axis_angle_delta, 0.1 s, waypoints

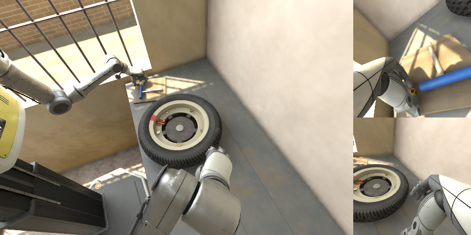R 567 -288 256, -17 30 -94, 87 50 0, 80, tips 11 2 134, 25 99 135, 7 99 135, -11 100 131. L 521 450 18, 0 1 -100, -100 6 0, 10, tips 17 -32 122, 18 -70 124, 7 -47 81, -11 -43 71. Base. Camera 481 -449 768, 15 58 -80, 91 -40 -12

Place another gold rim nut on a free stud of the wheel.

right position: 0.0 0.0 0.0; gripper: 7.9; thumb: 0.0 0.1 0.0; index: 0.0 0.0 0.0; middle: 0.0 0.0 0.0; ring: 0.0 0.0 0.0
left position: 0.0 0.0 0.0; rotation: -0.30 -0.43 -0.85 0.2; gripper: 1.0; thumb: 0.0 -0.1 0.0; index: 0.0 0.0 0.0; middle: 0.0 0.0 0.0; ring: 0.0 0.0 0.0
base: 0.0 0.0 0.0
